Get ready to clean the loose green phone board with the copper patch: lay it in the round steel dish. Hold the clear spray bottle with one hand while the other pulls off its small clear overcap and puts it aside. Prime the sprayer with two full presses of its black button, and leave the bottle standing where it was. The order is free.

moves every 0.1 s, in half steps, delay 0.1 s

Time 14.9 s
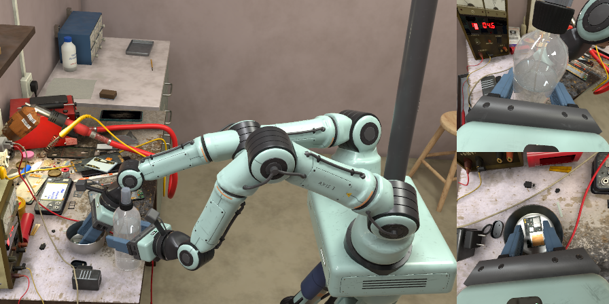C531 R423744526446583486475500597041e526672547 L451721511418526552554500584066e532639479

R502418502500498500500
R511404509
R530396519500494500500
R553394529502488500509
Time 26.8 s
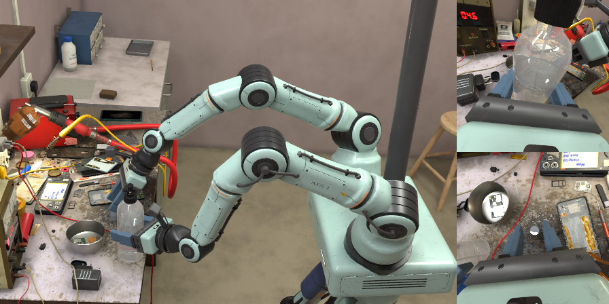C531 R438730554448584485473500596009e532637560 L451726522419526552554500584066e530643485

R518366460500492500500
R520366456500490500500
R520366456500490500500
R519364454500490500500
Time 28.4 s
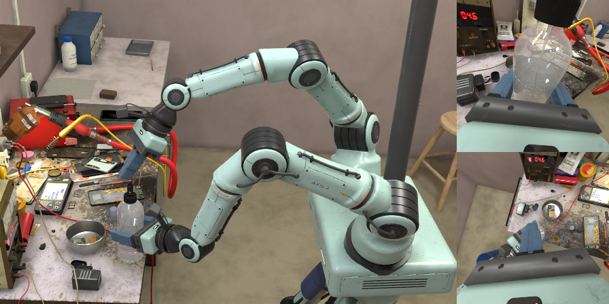C531 R454685517452584476455500589000e554618545 L451726522419526552554500584066e530643485

hold
hold
R500520500
R500542500
R500558500
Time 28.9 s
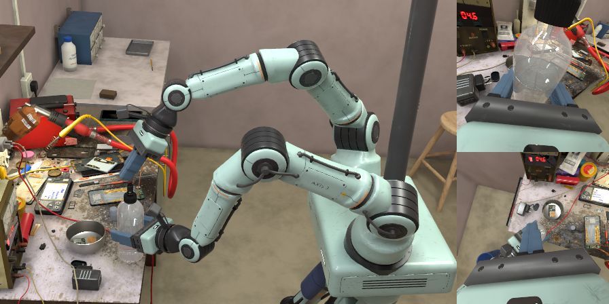C531 R454686517452584476455500589000e553618545 L451726522419526552554500584066e530643485

R500558502
R502550502
hold
hold
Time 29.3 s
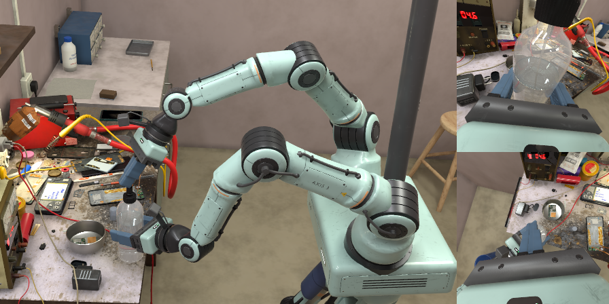C531 R454690517450583475455500589000e552618545 L451726522419527552554500584066e530643485

hold
hold
R504524498
R504508498
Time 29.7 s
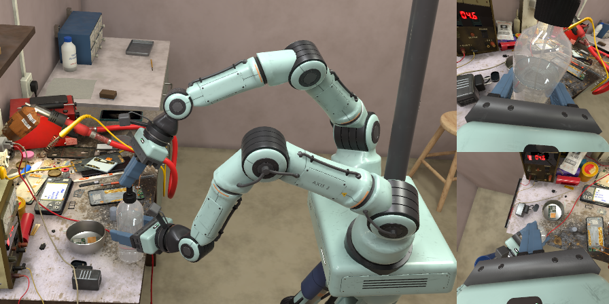C531 R454690517450583475455500589000e553618545 L451726522419526552554500584066e530643485

R504492498
R502482498
R502486500
R500488500
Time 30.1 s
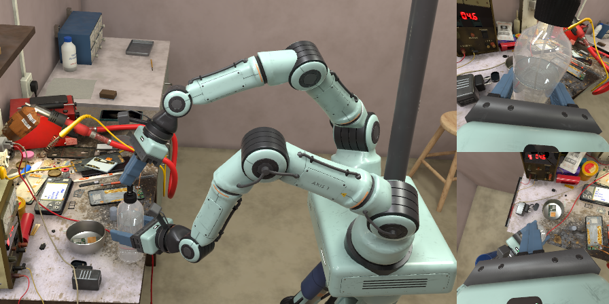C531 R454688517452584476455500589000e553618545 L451726522419526552554500584066e530643485

hold
hold
R500498500
hold
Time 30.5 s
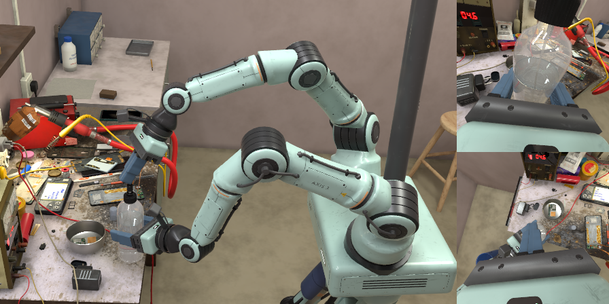C531 R454687517452584476455500589000e553618545 L451726522419526552554500584066e530643485

R500502500
R500518500
R500534500
R500546500
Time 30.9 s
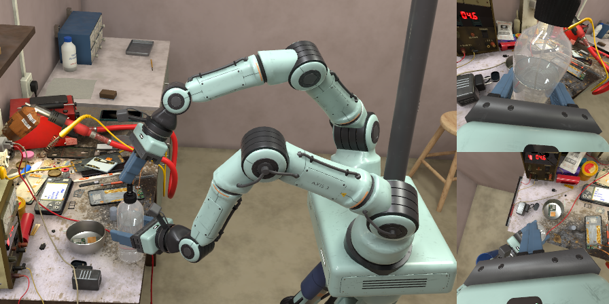C531 R454688517452584476455500589000e553618545 L451726522419526552554500584066e530643485

R502548500
R504548500
hold
R498502498500500500510 L498500498500500500500
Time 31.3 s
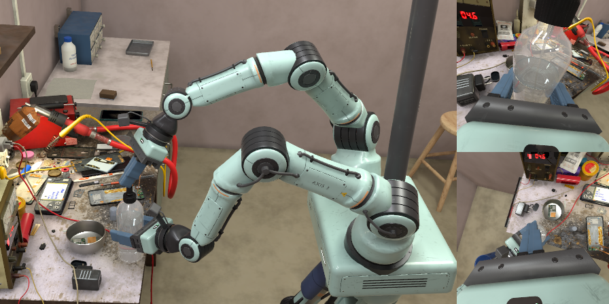C531 R454690517450583475455500589000e553618545 L451726522419526552554500584066e530643485

R498502498500500498505
hold
hold
R498510498502500498500
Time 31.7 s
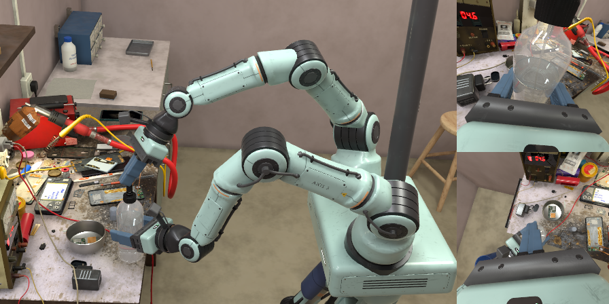C531 R454689517450583475455500589000e553618545 L451726522419526552554500584066e530643485

hold
R500494500
R500478500
R500474500
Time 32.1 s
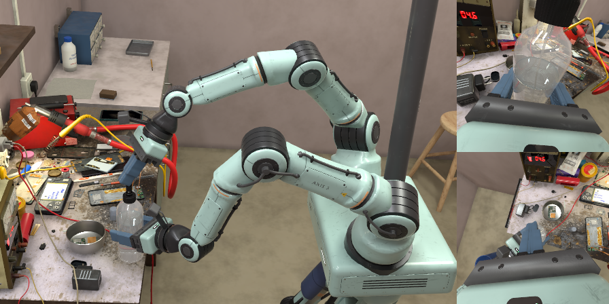C531 R453688517451583475455500589000e553618545 L451726522419526552554500584066e530643485

hold
hold
hold
hold
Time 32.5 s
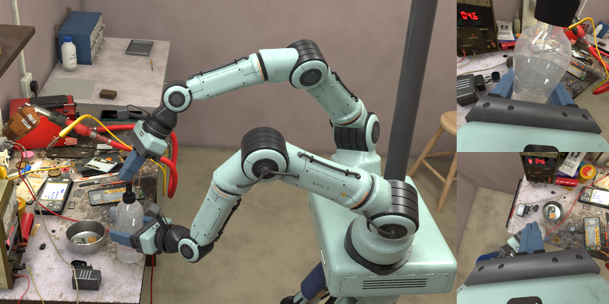C531 R453685517451583475455500589000e554617545 L450726522419526552554500584066e530643485

hold
R506480503500500500540 L500502502500500500528
R517462510500500500540
R535446528500500500540
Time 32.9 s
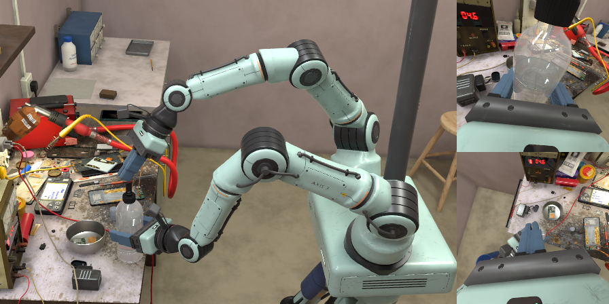C531 R454684517451583475455500589032e555616546 L450726522419526552554500584085e530643485

R553442549500500500540 L502502500
R565444564500500500540
R569448567 L506500497
R560458558 L523496486
